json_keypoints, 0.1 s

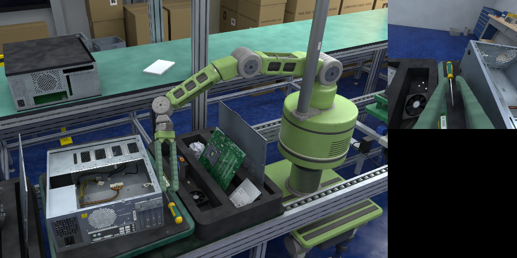R -76 840 932, -68 24 -69, 6 96 27, 24. Camera -1045 1199 1846, 76 -37 -53, -44 -90 0
{"arm": {"points": [5.2, 811.5, 1015.1, -77.8, 819.0, 926.0, -75.2, 861.0, 937.8]}}

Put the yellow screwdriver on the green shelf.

{"arm": {"points": [5.5, 814.1, 1010.5, -78.2, 825.0, 923.5, -76.1, 857.5, 932.1]}}
